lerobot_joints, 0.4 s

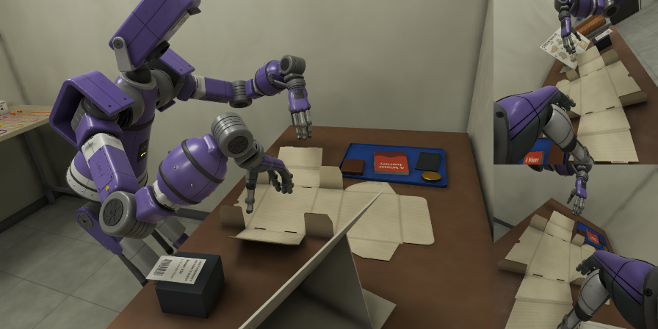R joints 74 40 -20 98 78 -98 -33, 520 -211 168, -1 -4 -100, 39 92 -4, 96, tips 15 -12 123, 21 105 124, 4 106 126, -13 107 121. L joints 77 51 -29 99 88 -89 -36, 513 233 169, 1 4 -100, -37 93 3, 96, tips 15 9 124, 21 -105 125, 4 -105 125, -12 -105 122. Torso joints 399. Base. Camera 750 -905 611, -33 84 -43, 94 31 -11
{"right_j1.pos": 74.5, "right_j2.pos": 40.0, "right_j3.pos": -19.5, "right_j4.pos": 98.0, "right_j5.pos": 77.9, "right_j6.pos": -98.3, "right_j7.pos": -33.0, "right_grip.pos": 100, "right_thumb_x.pos": 14.9, "right_thumb_y.pos": -12.3, "right_thumb_z.pos": 122.7, "right_index_x.pos": 20.9, "right_index_y.pos": 105.4, "right_index_z.pos": 124.3, "right_middle_x.pos": 3.8, "right_middle_y.pos": 106.2, "right_middle_z.pos": 125.5, "right_ring_x.pos": -12.7, "right_ring_y.pos": 106.7, "right_ring_z.pos": 121.5, "left_j1.pos": 77.3, "left_j2.pos": 51.3, "left_j3.pos": -28.9, "left_j4.pos": 98.6, "left_j5.pos": 87.9, "left_j6.pos": -88.7, "left_j7.pos": -36.0, "left_grip.pos": 100, "left_thumb_x.pos": 15.2, "left_thumb_y.pos": 9.1, "left_thumb_z.pos": 124.0, "left_index_x.pos": 21.0, "left_index_y.pos": -104.5, "left_index_z.pos": 124.6, "left_middle_x.pos": 3.9, "left_middle_y.pos": -104.7, "left_middle_z.pos": 125.3, "left_ring_x.pos": -12.3, "left_ring_y.pos": -105.4, "left_ring_z.pos": 121.8, "t1.pos": 398.9, "forward.pos": 0.0, "left.pos": 0.0, "turn_left.pos": 0.0}

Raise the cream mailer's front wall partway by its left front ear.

{"right_j1.pos": 74.7, "right_j2.pos": 30.7, "right_j3.pos": -27.3, "right_j4.pos": 100.9, "right_j5.pos": 74.5, "right_j6.pos": -95.7, "right_j7.pos": -33.7, "right_grip.pos": 100, "right_thumb_x.pos": 15.5, "right_thumb_y.pos": -12.1, "right_thumb_z.pos": 122.7, "right_index_x.pos": 20.9, "right_index_y.pos": 106.1, "right_index_z.pos": 124.3, "right_middle_x.pos": 3.7, "right_middle_y.pos": 106.4, "right_middle_z.pos": 125.5, "right_ring_x.pos": -12.6, "right_ring_y.pos": 106.7, "right_ring_z.pos": 121.7, "left_j1.pos": 65.8, "left_j2.pos": 55.5, "left_j3.pos": -26.7, "left_j4.pos": 116.4, "left_j5.pos": 88.0, "left_j6.pos": -81.1, "left_j7.pos": -38.2, "left_grip.pos": 62, "left_thumb_x.pos": 15.3, "left_thumb_y.pos": -12.3, "left_thumb_z.pos": 124.7, "left_index_x.pos": 20.9, "left_index_y.pos": -83.6, "left_index_z.pos": 125.4, "left_middle_x.pos": 3.9, "left_middle_y.pos": -84.2, "left_middle_z.pos": 125.3, "left_ring_x.pos": -12.3, "left_ring_y.pos": -86.0, "left_ring_z.pos": 121.8, "t1.pos": 398.8, "forward.pos": 0.0, "left.pos": 0.0, "turn_left.pos": 0.0}
